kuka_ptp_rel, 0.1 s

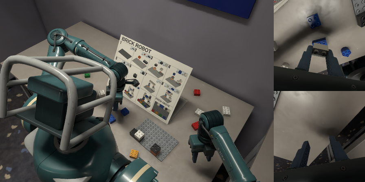R joints 96 69 -87 123 -81 107 9, 340 -306 84, -13 -14 -98, 72 -70 0, 46. L joints 117 37 -104 126 116 -86 39, 306 126 101, -12 10 -99, -71 -71 2, 31. Torso joints 262. Base. Camera -72 -341 856, 50 44 -74, 64 -76 -2

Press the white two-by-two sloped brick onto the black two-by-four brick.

L: PTP_REL {A1 -0.58, A2 -2.24, A3 1.04, A4 -0.67, A5 -0.05, A6 -0.04, A7 -2.45}
L: GRIP(20.8)
